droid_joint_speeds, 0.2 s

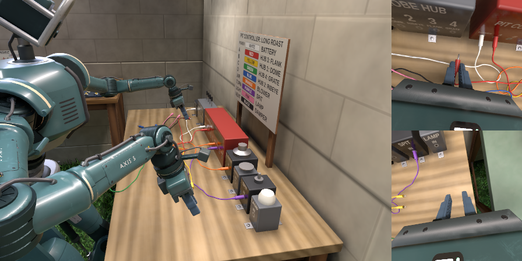R joints 70 73 -74 123 65 -75 51, 449 -301 138, 41 1 -91, 2 -100 0, 26. L joints 40 61 -32 76 69 -72 -6, 548 489 79, 40 -6 -91, -13 -99 1, 10. Torso joints 403. Base. Camera 355 -833 579, 17 90 -40, 98 -18 1

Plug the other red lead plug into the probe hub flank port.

[0.00, 0.00, 0.00, 0.00, 0.00, 0.00, 0.00, 0.77, 0.42, -0.36, -0.05, -1.04, -0.22, 0.09, -0.36, 1.00, 0.000, 0.000, 0.000, 0.00]
